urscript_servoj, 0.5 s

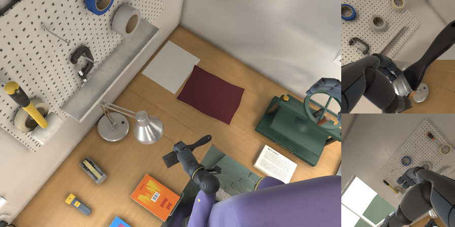R joints 72 32 -22 115 -77 57 -91, 347 -74 1707, -47 88 2, 88 47 2, 83, tips 17 -11 104, 26 92 107, 7 92 107. L joints -7 8 -19 137 -36 -80 32, 392 251 1217, 36 23 -91, -85 -32 -42, 44, tips 17 -9 106, 26 -69 106, 7 -69 106. Torso joints 643. Camera 132 465 2372, 35 -17 -92, -20 -97 10
servoj([1.2540, 0.5558, -0.3795, 2.0078, -1.3409, 1.0034, -1.5884]) # right
rq_move(0) # right
set_thumb([0.017, -0.011, 0.104]) # right
set_index([0.026, 0.092, 0.107]) # right
set_middle([0.007, 0.092, 0.107]) # right
servoj([-0.1182, 0.1425, -0.3249, 2.3902, -0.6259, -1.4003, 0.5637]) # left
rq_move(118) # left
set_thumb([0.017, -0.009, 0.106]) # left
set_index([0.026, -0.069, 0.106]) # left
set_middle([0.007, -0.069, 0.106]) # left
set_torso([0.643])

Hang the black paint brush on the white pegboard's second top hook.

servoj([1.2540, 0.5568, -0.3788, 2.0093, -1.3407, 1.0033, -1.5874]) # right
servoj([0.1892, 0.0965, -0.3602, 2.4539, -0.8316, -1.8477, 0.5950]) # left
rq_move(164) # left
set_thumb([0.020, -0.045, 0.096]) # left
set_index([0.026, -0.044, 0.098]) # left
set_middle([0.007, -0.055, 0.103]) # left
